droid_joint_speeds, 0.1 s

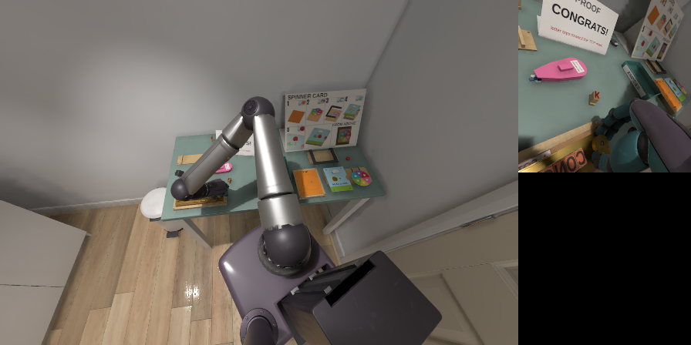R joints 20 71 60 114 88 -92 -12, 426 67 42, 0 0 -100, 20 -98 0, 21, tips 15 29 125, 24 64 125, 6 65 125, -10 40 66, -21 39 60. Torso joints 716. Base. Head -32 56. Camera 3 116 790, 47 -30 -83, -53 -85 0

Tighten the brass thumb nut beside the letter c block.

[0.00, 0.00, 0.00, 0.00, 0.00, 0.00, 0.00, 0.95, 0.010, 0.081, -0.023, -0.008, -0.033, -0.012, 0.000, -0.035, -0.012, 0.001, -0.002, -0.017, 0.004, -0.005, -0.015, 0.000, 0.000, 0.000, 0.00, 0.00, 0.00]
